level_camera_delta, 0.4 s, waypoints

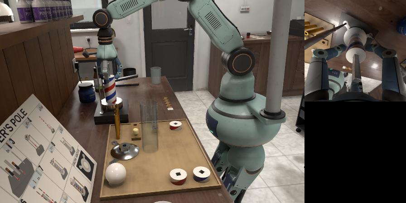R -205 302 1020, -1 100 1, 1 -1 100, 55, tips 0 -35 147, 31 18 146, -31 18 147. Base. Camera 494, -1 39 92, 100 3 0

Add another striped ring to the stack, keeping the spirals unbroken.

R500491500500500500505t500497500i501501500m498502500 B500500500
